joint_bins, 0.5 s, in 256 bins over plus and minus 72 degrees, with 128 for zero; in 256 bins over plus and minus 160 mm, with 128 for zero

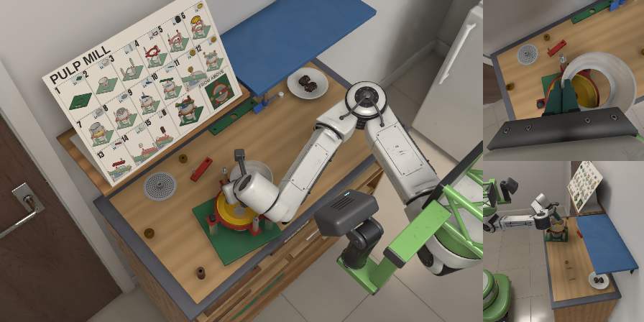R joints 25 100 -100 128 61 -94 -58, 824 185 206, 55 -16 -82, -28 -96 -1, 7. Torso joints 399. Base. Camera 341 601 1359, 39 -36 -85, -68 -74 0

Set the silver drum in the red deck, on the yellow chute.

116 127 126 121 129 127 132 0 128 128 128 128
